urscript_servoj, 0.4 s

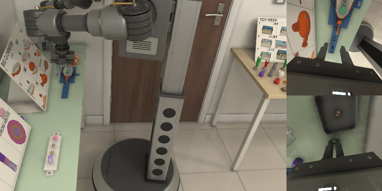R joints 70 17 -143 16 -42 43 -72, 638 -442 17, 0 0 -100, 21 -98 0, 10. L joints 79 -8 -109 84 -72 -9 103, 430 -46 96, 0 0 -100, -98 -18 0, 40. Torso joints 810. Base. Camera 28 1129 892, -1 -80 -60, -99 -6 9
servoj([1.2207, 0.2884, -2.5000, 0.2828, -0.7296, 0.7567, -1.2612]) # right
rq_move(231) # right
servoj([1.3830, -0.1463, -1.8941, 1.4670, -1.2566, -0.1576, 1.8044]) # left
rq_move(162) # left
set_torso([0.810])
set_base([0.000, 0.000, 0.0000])

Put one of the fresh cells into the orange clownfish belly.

servoj([1.3057, 0.4153, -2.0632, 0.4924, -1.0426, 0.3756, -1.5045]) # right
rq_move(255) # right
servoj([1.3845, -0.1477, -1.8929, 1.4683, -1.2587, -0.1569, 1.8070]) # left
set_base([0.000, 0.000, 0.0001])
